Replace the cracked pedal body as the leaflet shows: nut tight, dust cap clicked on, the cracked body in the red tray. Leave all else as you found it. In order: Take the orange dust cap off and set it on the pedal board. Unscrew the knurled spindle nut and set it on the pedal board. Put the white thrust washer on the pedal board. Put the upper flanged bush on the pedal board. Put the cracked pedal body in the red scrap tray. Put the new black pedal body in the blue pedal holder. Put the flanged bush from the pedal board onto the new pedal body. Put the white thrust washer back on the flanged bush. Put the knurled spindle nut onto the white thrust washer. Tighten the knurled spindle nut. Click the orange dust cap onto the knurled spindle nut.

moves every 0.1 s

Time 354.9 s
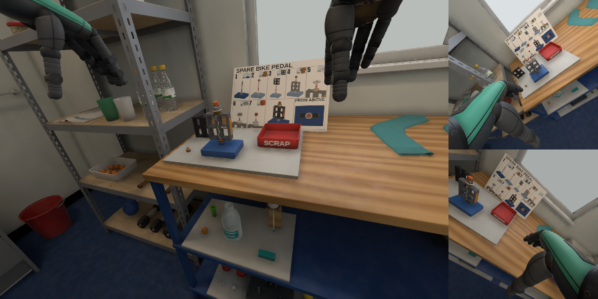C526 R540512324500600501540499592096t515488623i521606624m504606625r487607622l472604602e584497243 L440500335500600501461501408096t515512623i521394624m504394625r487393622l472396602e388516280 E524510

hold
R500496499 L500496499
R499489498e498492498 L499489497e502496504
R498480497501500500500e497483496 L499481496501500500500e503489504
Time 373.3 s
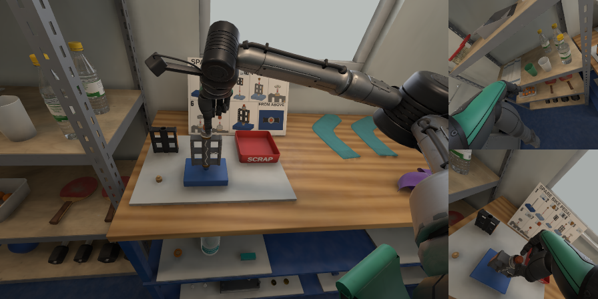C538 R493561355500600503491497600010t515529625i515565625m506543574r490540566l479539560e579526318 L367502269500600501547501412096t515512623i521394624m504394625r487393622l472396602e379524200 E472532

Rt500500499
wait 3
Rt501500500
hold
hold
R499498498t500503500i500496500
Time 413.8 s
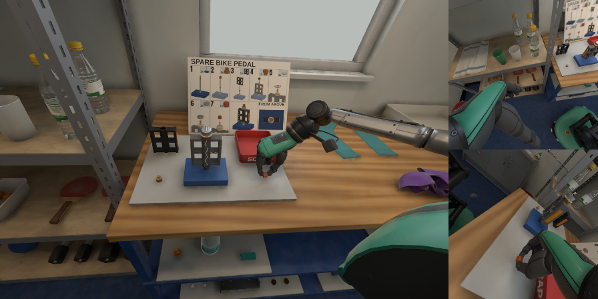C538 R538599352500600500401500490002t515535624i516559626m507545564r490542557l479541552e610535292 L383517262540591486533472410096t515512623i521394624m504394625r487393622l472396602e378531193 E472532

R500503500
R500503500
R500503500
R500504500
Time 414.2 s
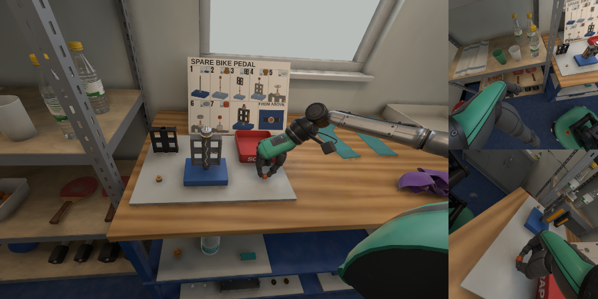C538 R538601352500600500401500490002t515535624i516559626m507545564r490542557l479541552e610535292 L383517263540591486533472410096t515512623i521394624m504394625r487393622l472396602e378531193 E472532

R500504500
R500503500
R500503500
R500503500
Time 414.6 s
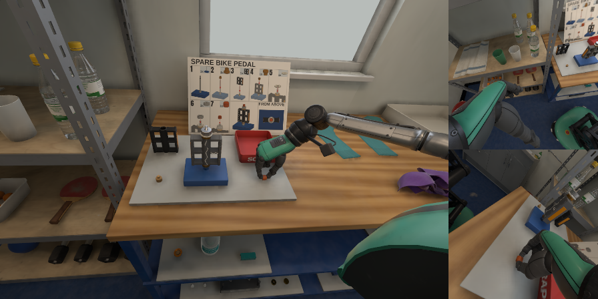C538 R538602352500600500401500490002t515535624i516559625m507545564r490542557l479541552e610536292 L383517263540591486533472410096t515512623i521394624m504394625r487393622l472396602e378531193 E472532

R500504500
R500500500
hold
hold
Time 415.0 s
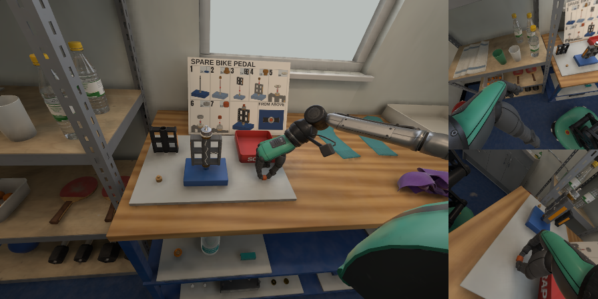C538 R538602352500600500401500490001t515535624i516559625m507545564r490542557l479541552e610536292 L383517263540591486533472410096t515512623i521394624m504394625r487393622l472396602e378531193 E472532

hold
hold
hold
R500499500500499500500t502506498i501494498
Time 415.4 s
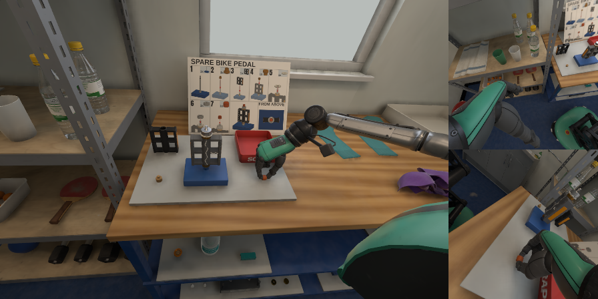C538 R538602352500600500401500490001t515535624i516559625m507545564r490542557l479541552e610536292 L383517262540591486533472410096t515512623i521394624m504394625r487393622l472396602e378531193 E472532

R500499500500498500500t500502499i500498499
R500499500500499500500t499500500i500501500
R500499499500501500500t500499500i500501500
Rt500499500i500502500
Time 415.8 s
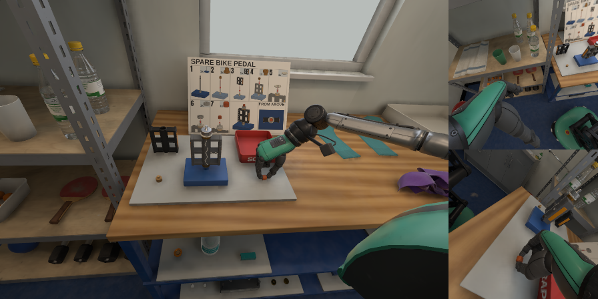C538 R538602352500600500401500489004t515533625i516560625m507545564r490542557l479541552e610536292 L383517262540591486533472410096t515512623i521394624m504394625r487393622l472396602e378531193 E472532

R500498500t500498500
R500494500t500496500i499504500m500500501
R500489500t500490500i499509500m500499505r500500503l500498502
R500485500t500489500i499511500m500500504r500500504l501498503
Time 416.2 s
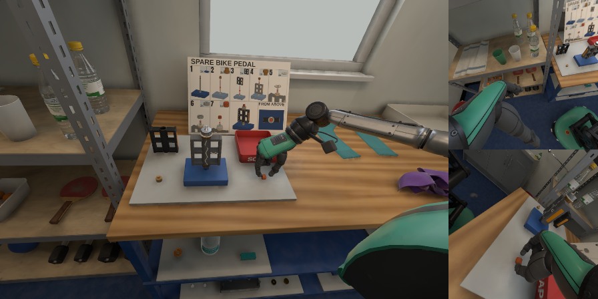C538 R538599352500600500401500489014t515526625i515567625m507544568r490542559l478540553e610535292 L383517262540591486533472410096t515512623i521394624m504394625r487393622l472396602e378531193 E472532

R500483500m499501504r500498505l500499505
R501485500m499501503r500500503
R501488500r500500502l500500503
R500492500500501500500m500500502r500500502
